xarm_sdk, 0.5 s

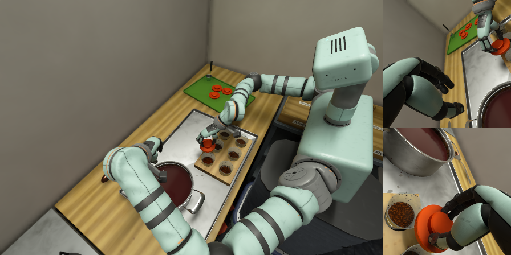R 454 130 107, 0 -1 -100, 77 64 -1, 34, tips 13 15 104, 18 61 106, 3 61 105. L 520 358 264, 10 -14 -98, -37 91 -17, 27, tips 12 -19 105, 17 -58 105, 4 -59 105. Base. Camera 246 563 772, 36 -54 -76, -84 -54 -2
right.set_servo_cartesian([453.5, 129.8, 107.2, -179.6, 0.1, 130.0])
right.set_gripper_position(356)
right.move_thumb(13.0, 14.8, 104.4)
right.move_index(17.7, 61.4, 105.7)
right.move_middle(2.9, 60.9, 105.4)
left.set_servo_cartesian([520.5, 358.2, 264.0, -170.1, 2.3, -157.3])
left.set_gripper_position(280)
left.move_thumb(12.4, -19.5, 104.8)
left.move_index(17.5, -58.5, 105.4)
left.move_middle(3.6, -58.8, 105.1)
base.move(0.0, 0.0, 0.0)

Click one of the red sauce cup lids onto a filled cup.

right.set_servo_cartesian([424.7, 167.0, 108.1, -180.0, -0.1, 136.1])
right.set_gripper_position(197)
right.move_thumb(13.2, 27.7, 102.3)
right.move_index(17.2, 53.5, 104.4)
right.move_middle(3.3, 55.4, 103.7)
left.set_servo_cartesian([520.6, 358.0, 264.1, -170.0, 2.2, -157.3])
left.set_gripper_position(276)
left.move_thumb(12.4, -19.6, 104.8)
left.move_index(16.8, -58.4, 105.2)
left.move_middle(3.6, -58.9, 105.1)
